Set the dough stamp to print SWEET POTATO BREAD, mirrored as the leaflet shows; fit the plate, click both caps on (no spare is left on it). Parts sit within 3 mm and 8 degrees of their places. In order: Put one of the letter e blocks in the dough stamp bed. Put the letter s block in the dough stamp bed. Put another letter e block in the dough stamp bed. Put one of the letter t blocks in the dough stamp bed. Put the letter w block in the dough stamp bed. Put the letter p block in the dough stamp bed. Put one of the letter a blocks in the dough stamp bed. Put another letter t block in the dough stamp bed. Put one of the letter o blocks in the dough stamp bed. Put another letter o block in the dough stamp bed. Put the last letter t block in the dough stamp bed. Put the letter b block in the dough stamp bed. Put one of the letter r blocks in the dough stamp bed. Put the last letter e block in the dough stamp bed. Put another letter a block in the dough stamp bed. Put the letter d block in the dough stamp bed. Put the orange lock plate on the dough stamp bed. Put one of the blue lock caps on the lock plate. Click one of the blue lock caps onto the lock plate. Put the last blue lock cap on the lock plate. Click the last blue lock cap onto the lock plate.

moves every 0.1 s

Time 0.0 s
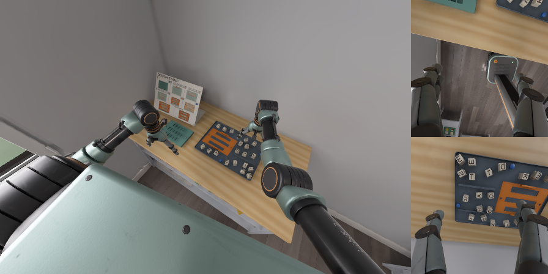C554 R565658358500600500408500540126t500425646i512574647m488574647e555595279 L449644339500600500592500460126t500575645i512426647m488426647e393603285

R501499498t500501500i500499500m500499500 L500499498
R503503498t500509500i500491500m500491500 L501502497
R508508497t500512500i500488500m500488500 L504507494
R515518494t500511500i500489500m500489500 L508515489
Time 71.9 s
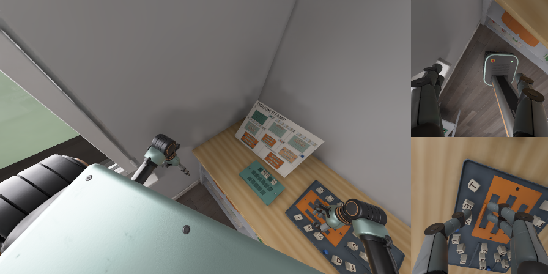C554 R631687265501600501557499582029t500476646i512522647m488522646e600613191 L460672323500600500592500460126t500575645i512426647m488426647e419625256

R529499453500493500500
R530499452499493500500
R530499453499493500500
R530499452500493500500
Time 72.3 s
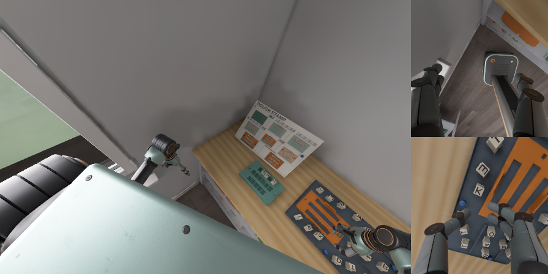C554 R646687243500600500547500588029t500476646i512522647m488522646e612596178 L460672323500600500592500460126t500575645i512426647m488426647e419625257

R528500454500494500500
R525502459500495500500
R521505466500496500500
R515509474
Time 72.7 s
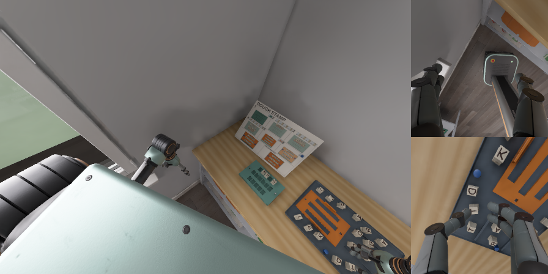C554 R657688226500600500540500592029t500476646i512522647m488522646e618583174 L460672323500600500592500460126t500575645i512426647m488426647e419625257

R510511482500498500500
R504510491
R501507497
R499503499
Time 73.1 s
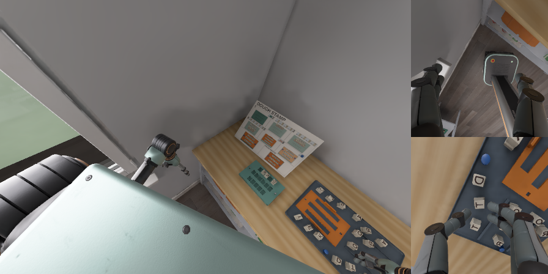C554 R660692221500600501538500592029t500476646i512522647m488522646e616587174 L460672323500600500592500460126t500575645i512426647m488426647e419625257

hold
hold
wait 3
R498498500
hold
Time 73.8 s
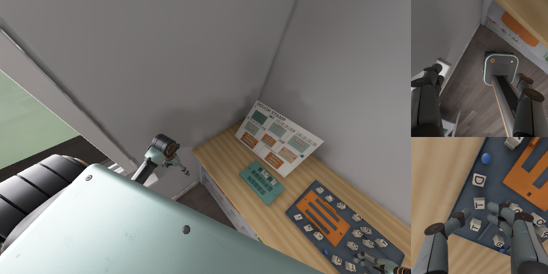C554 R660693221500600500538500592029t500476646i512522647m488522646e616587174 L460672323500600500592500460126t500575645i512426647m488426647e419625257

R498499500
hold
hold
R499503500
R499508500
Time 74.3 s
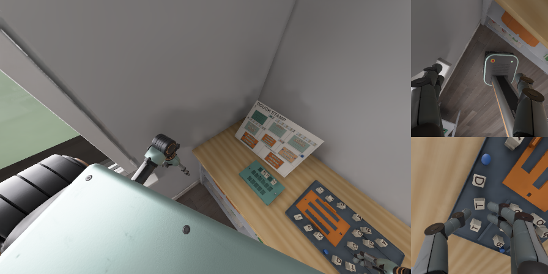C554 R659693221500600500538500592029t500476646i512522647m488522646e615588174 L460672323500600500592500460126t500575645i512426647m488426647e419625257

R499513500
R499515500
R499514500
R499511499499500500500
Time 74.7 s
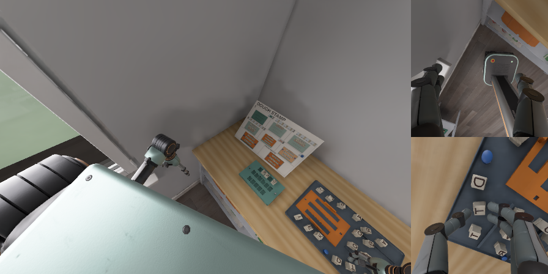C554 R659699221500600501538500592029t500476646i512522647m488522646e611595177 L460672323500600500592500460126t500575645i512426647m488426647e419625257

R499507499
R498505500
R499502499500500499500
hold
